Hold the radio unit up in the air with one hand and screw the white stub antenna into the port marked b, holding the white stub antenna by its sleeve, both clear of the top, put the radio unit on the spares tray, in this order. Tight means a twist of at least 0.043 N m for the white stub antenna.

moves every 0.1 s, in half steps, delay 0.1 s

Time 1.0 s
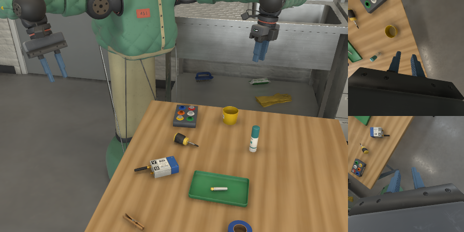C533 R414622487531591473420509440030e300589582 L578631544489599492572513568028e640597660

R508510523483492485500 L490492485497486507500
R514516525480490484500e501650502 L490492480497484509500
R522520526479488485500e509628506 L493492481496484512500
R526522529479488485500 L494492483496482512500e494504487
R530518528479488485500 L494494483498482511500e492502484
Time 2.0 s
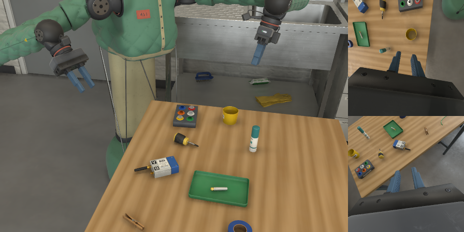C533 R435636495558568455439498420030e303642583 L572628530471594481536529588028e638600655

R546512494496492505500e521472458 L493496485498484511500
R545512492496492505500e537514454 L492494484498484511500
R547514488497492507500e563568447 L491494482499484513500
R551514484501492509500e581584438 L489496479500484514500
R556512480502490511500 L488498477500482514500
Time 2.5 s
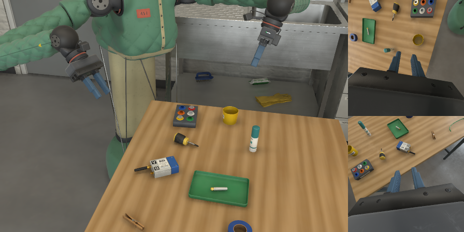C533 R448640491557570458446493416030e313647572 L569628524465590476520533592028e637603653

R556510480502490511500 L489496479500482514500
R562512479503492512500 L489496479501480516500
R571514470505490516500 L487496473501478521500
R578516466507490519500 L485498469501476521500
R589520457510488522500 L483500463504472524500
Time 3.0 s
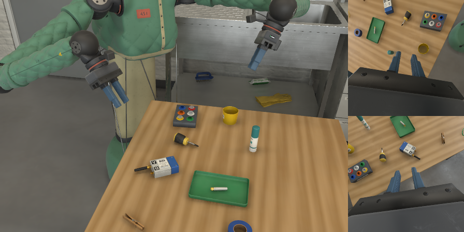C533 R465645484551579466455491411030e336657555 L566628517456585470497533595028e635607650

R599524450515486526500 L480500458504470528500
R606524446517486527500 L478502455506470532500
R611526440518486529500 L477502453506468534500e479534468
R612526437518484529500 L477504453508468535500e479534471
R609526437519484526500 L477506453509468537500e477536467
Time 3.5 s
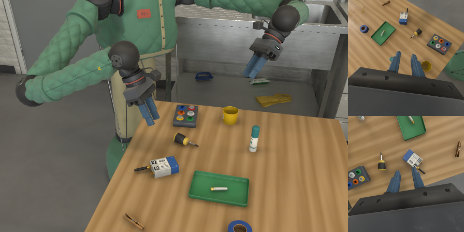C533 R492652468533593485469496405030e376656535 L561630504444573461463521591028e632613644

R604528435516484521500 L477506453509472537500
R602534434511484517500 L477510453509472537500
R604536433508484512500 L475510454511474538500
R602540434504484507500 L477514453513474539500
R593546438499482503500 L481512455512478537500
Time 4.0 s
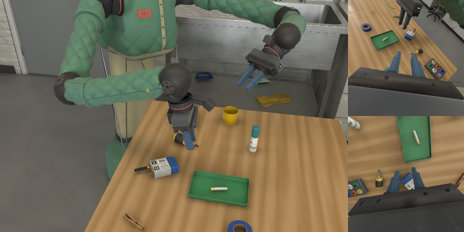C533 R519661451521598500484504401030e414647527 L555633491432557453440494580028e627623638

R582550442496482498500 L479512456513480535500
R563552454494482494500 L482512464510484530500
R543550467493484493500 L483508473509488525500
R523542480494488494500 L491504482506490517500
R509532492495492496500 L491502489505494511500
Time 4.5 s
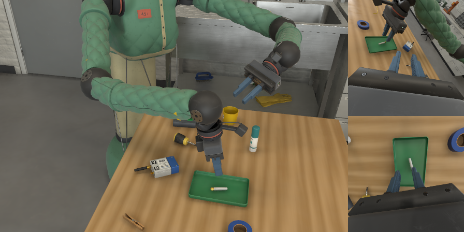C533 R535674440523597501499501400030e432644527 L551637482426544449434471570028e621631633

R499518498 L495500496502496506500
R498506501499498498500
L501496502
hold
R499498503
hold
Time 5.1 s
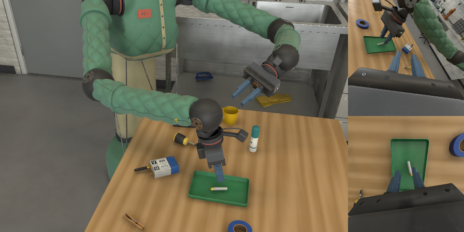C533 R535676439524597501502500400030e433645528 L550637481426542448434469568028e620632632

hold
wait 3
R500494504 L500494504
R500492507 L502492506
hold
hold
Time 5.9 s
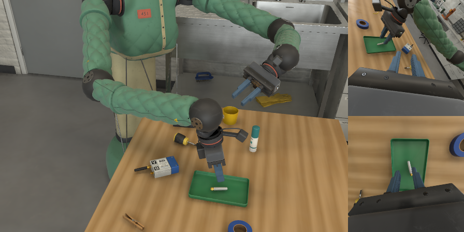C533 R535676440524597501501500400030e432645528 L550637481426542448434469568028e621632633

hold
R496502498
R492508491
R491522489
R493532493
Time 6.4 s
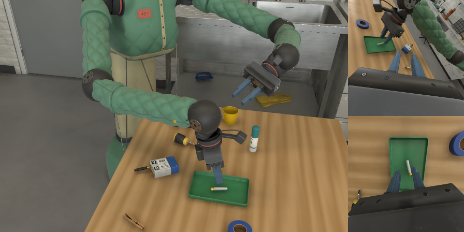C533 R534678438524597501501500400030e432645528 L550637481426542448434469568028e621632633

R495536496498498501500
R497530499
R498522501
R499512503
hold
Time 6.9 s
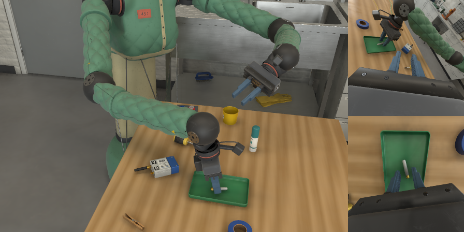C533 R533686437524597500502500400030e433648529 L550637481426542448434469568028e621632633

hold
hold
R499496503499500498470
hold
hold
hold
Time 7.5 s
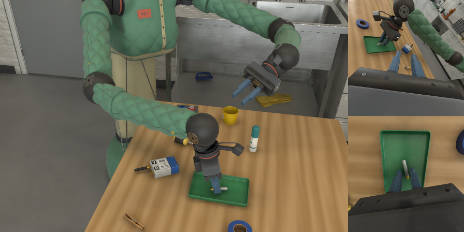C533 R533686437524597500502499400008e432649529 L550637481426542448434469568028e621632633

hold
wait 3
R500484504
R502468506
R500444512502494496500
R500428522502486489500e508474490
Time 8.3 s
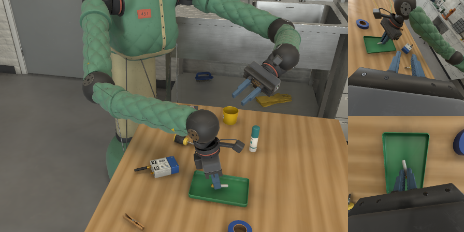C533 R533681438525597501504500400007e432647528 L550637481426542448434469568028e621632633

R501420531502476482500
R502420539501468473500
R504428547503462467500
R503436553502462466500
R504436562500464467500
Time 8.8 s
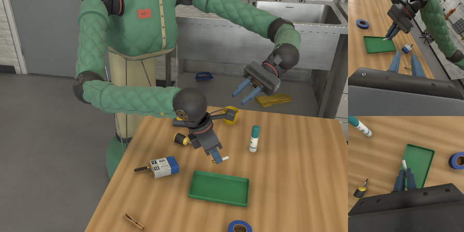C533 R534663448545589511531497405007e422649528 L550637481426542448434469568028e621632633

R503440567498466468500 L499498503
R506442572498472471500 L494500499
R507446574498478475500 L487504494e480504477
R506452568499484484500 L476510485
R505464559499490491500 L468516480
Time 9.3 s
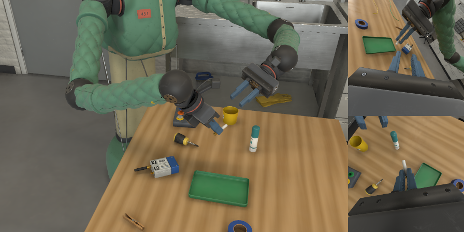C533 R535649464560577521549485414007e414657530 L547638479426542448434469568028e619631631

R504476543500496496500 L462520474
R502484529 L461520473
R503490515 L466516477
L471514485
L485508491
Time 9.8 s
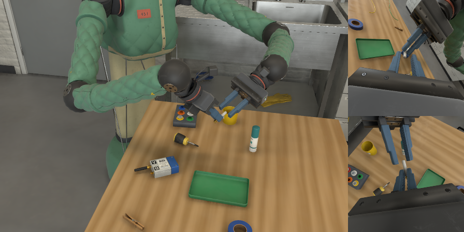C533 R535646470561576522550484415007e413658531 L538644473426542448434469568028e613634624

L490502495
L494498499
hold
hold
hold
L506496506500502500500
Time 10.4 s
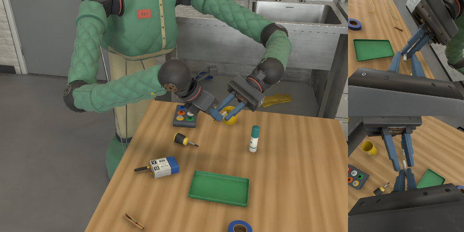C533 R535646470561576522550484415007e413658531 L537645472426542448434469568028e611635623

L512494507498502501472
hold
hold
hold
hold
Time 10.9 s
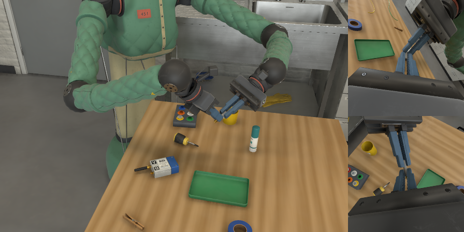C533 R535646470561576522550484415007e413658531 L538644472425542448435469569007e612635623

R499496503
hold
hold
R500496504500500500516
hold
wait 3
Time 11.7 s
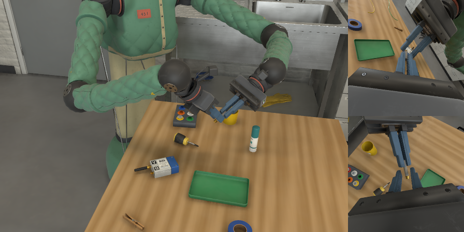C533 R535646470561576522550484415023e413658531 L538644472425542448435469569007e612635623

hold
R496490500
R489482498
R472470494499502503540 L500496504
R452462488499504510540
R434470483499508520540
R429498482498512530540
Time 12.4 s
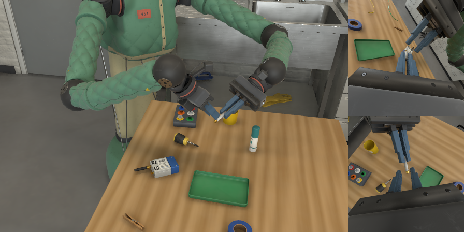C533 R528640468558579521549486414023e408653529 L538644472425542448435469569007e612635623

R428530485498516534540
R432554487497518535540e469484496
R436570489497516533532
R440580491495514529500
R445590493496514524500
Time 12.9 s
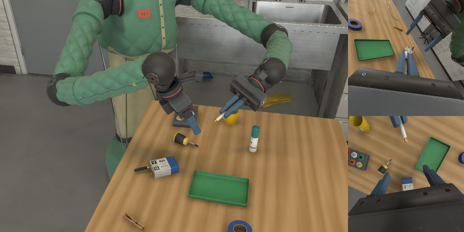C533 R510652464536593513539497408090e397651529 L538644472425542448435469569007e612635623

R456590495496510519500
R469580496497508514500
R483570499499504510500
R491552501499502506500
R497532502
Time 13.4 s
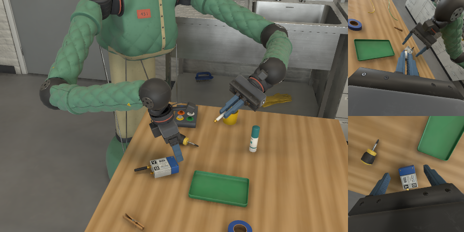C533 R501674462524597508532500405090e392657532 L538644472425542448435469569007e612635623

R498516504
hold
hold
hold
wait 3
R499504503
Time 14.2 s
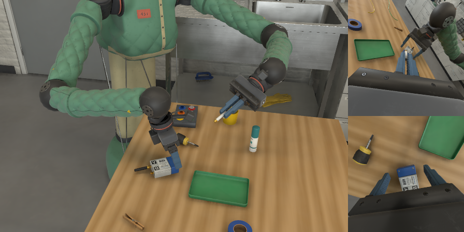C533 R501678462523597508532500405090e391658532 L538644472425542448435469569007e612635623

R500512504
R500522504
R502528503
R499532503
R499526503
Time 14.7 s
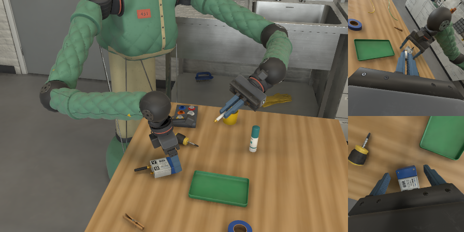C533 R501683462523597508532500405090e391661534 L538644472425542448435469569007e612635623

R499516503
R501508502
hold
hold
hold
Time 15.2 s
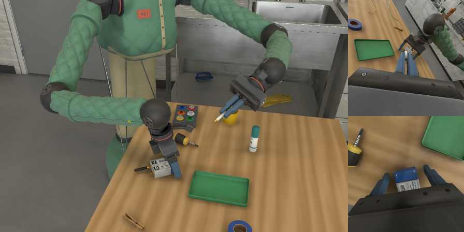C533 R501687462523597508532500405090e390662534 L538644472425542448435469569007e612635623

R500496504500500500460
R500496504500500500460
R499496503500500500460
R501496502498500501460
R501496502498500501490
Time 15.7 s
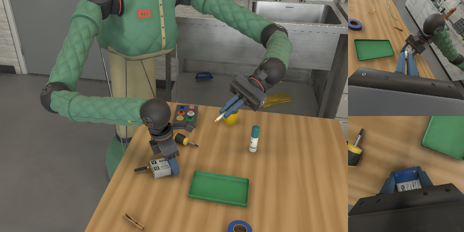C533 R501687462523597508532500405054e390662534 L538644472425542448435469569007e612635623

R502496503500500500490
R499496503500500500490
hold
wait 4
R501482502 L505492504
R503468501500502500500 L508486505
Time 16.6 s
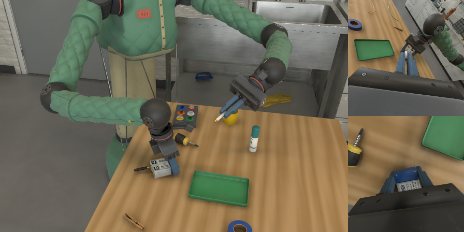C533 R501687462523597508532500405054e390662534 L538644472425542448435469569007e612635623

R509446496503516498500 L516476506
R513434491504534495500 L522468508
R517434486509554492500 L530460507e497482492
R519446485514570489500 L532456508499500498500e498480494
R522456483519580485500 L535454506497498495500e500480496
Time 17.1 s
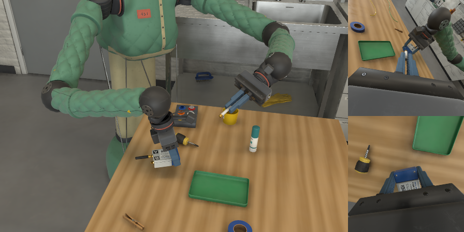C533 R504674459529596505504504400054e394660533 L544638473426542448434469569007e614631625

R521462481519582485500 L532458505497496492500e498480494
R522466479522582483500 L533458503496496491500e499472491
R523466480526580481500 L529460500495496489500
R525468479527580480500e534516504 L528464499494494487500
R525472477529578479500 L525466498492494484500
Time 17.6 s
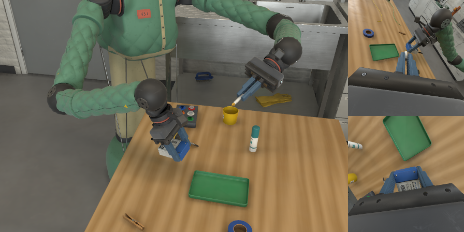C533 R509666454544590498440528425054e398664534 L551628473431546444430477568007e618622627

R526474478533576477500 L521472496491492482500
R528476477534574476500 L519476493493492481500
R530474473537572476500 L514482489493492481500
R534474471539570475500 L511486488493492478500
R536476467540568474500 L507492486493492478500
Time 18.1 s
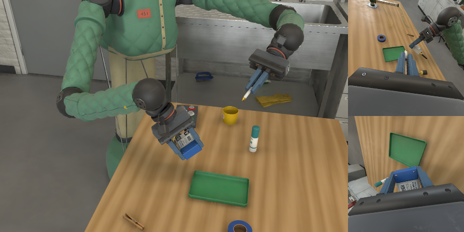C533 R517660446558581490418557489054e407669536 L556623470442552437424493564007e619613627

R539476465541566471500 L505492482493492478500
R545476459541564471500 L499500479493494478500
R547476455540558474500 L496504476494494480500
R552476452537548476500 L492512469495494484500
R556476450531540478500 L487516465497496488500
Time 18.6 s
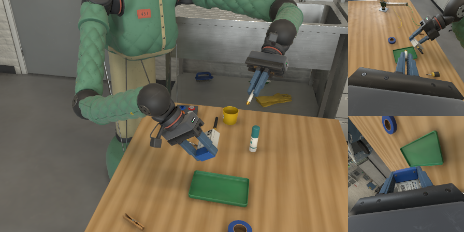C533 R526656437568572484442566548054e420671537 L557623465455557431421510560007e617607624

R552480455521528484500 L484522465497498492500
R547482458513518491500 L481522463
R532484472505508497500 L481524467e452520455
R521486484 L479522468e449524454
R508492495 L485518476e455524460
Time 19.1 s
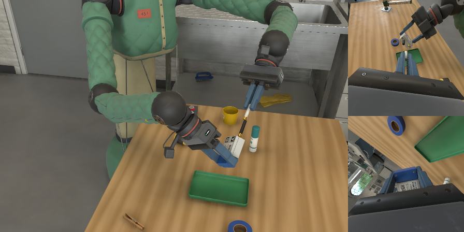C533 R539652424572567481463560571054e436662535 L552630454460559430420515558007e607607615

L484518479e457530466
L490512485
L491510489
L496504493
L498502497
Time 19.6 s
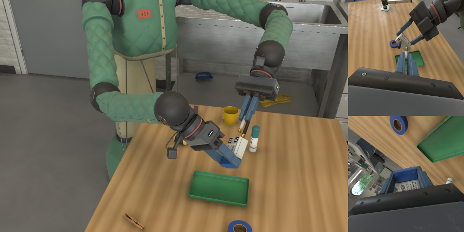C533 R539652424572567480463561570054e436661535 L549635448460558430420515558007e602610611

R500494504
hold
hold
hold
L499496503
hold
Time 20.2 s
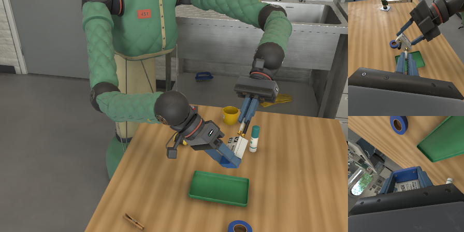C533 R539652424572567480463561570054e436661535 L549635448460558429420515558007e602610611

hold
R499494503
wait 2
L498496504500498500500
L496496505497496499500
L497496502497496499500
L498498501
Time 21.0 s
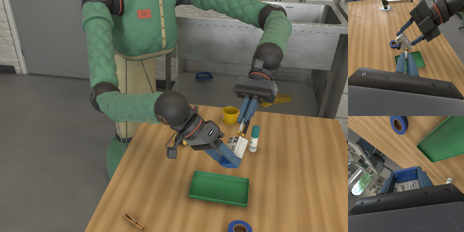C533 R539652424572567480463561570054e436661534 L548636448461558428419516557007e602610611

L497498499
hold
L499496503
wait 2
L498498501
hold
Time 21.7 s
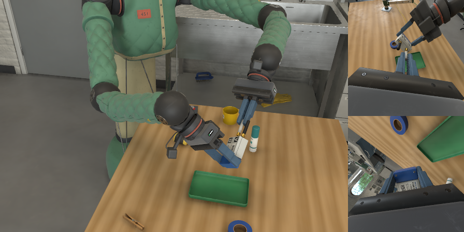C533 R539652424572567480463561570054e436661535 L548636447462558428419516556007e601610610

L497500499
L498498501
L497498499
L497500499
hold
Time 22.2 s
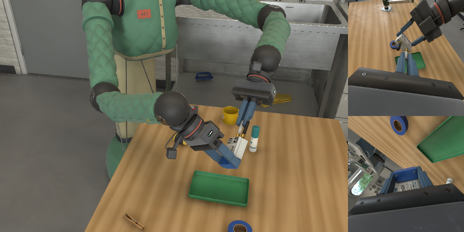C533 R539652423572567480463561570054e436661534 L547637446461558428419516556007e601610609

L497498499500500500500
hold
hold
hold
hold
hold
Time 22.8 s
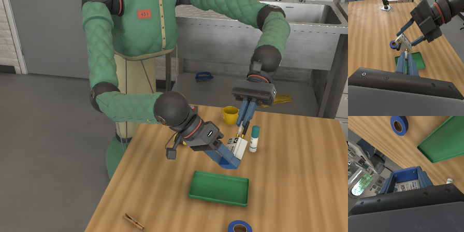C533 R539652423572567480463561570054e436661534 L547637446461558429419516557007e600610609

L500494507
L502492511
L502492511
L502492506
hold
hold
